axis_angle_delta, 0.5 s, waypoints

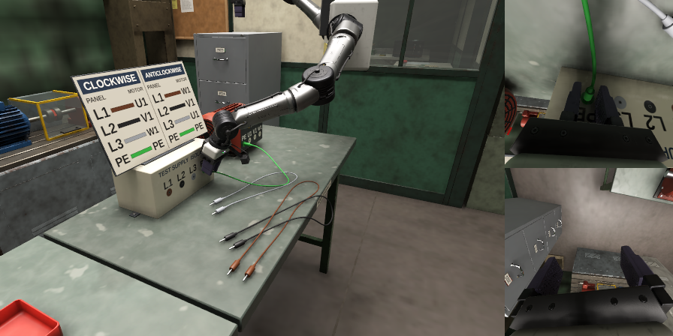R 541 -304 1428, 0 0 -100, 0 100 0, 94. L 501 657 933, 37 -14 -92, 34 94 -1, 26. Camera 238 1609 1374, 11 -90 -41, -99 -12 0

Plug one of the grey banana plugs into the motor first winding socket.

right position: 0.0 0.0 0.0; rotation: 0.07 -0.10 -0.99 0.1
left position: -0.7 0.2 1.6; rotation: 0.20 0.55 -0.81 1.9; gripper: 2.8
